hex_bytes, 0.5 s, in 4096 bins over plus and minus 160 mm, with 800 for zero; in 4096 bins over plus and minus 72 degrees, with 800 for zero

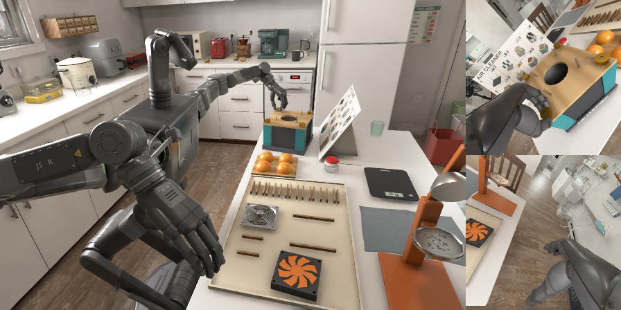R -95 384 372, 0 100 0, 85 0 -53, 96, tips 15 -12 123, 21 106 124, 4 106 125, -13 107 122, -28 104 102. L 220 536 1515, 1 100 0, -81 1 59, 18, tips 17 -30 124, 25 -63 125, 6 -63 125, -10 -43 56, -22 -42 51. Base. Camera 1452, -3 47 88, 100 6 0

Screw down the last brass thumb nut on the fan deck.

8048038008008008000008008008008008008008008008008008008008008008007F88048027F97FC5B4B5F7FF8C982180577A8147FF78A8168017F88117FC80380E800800800
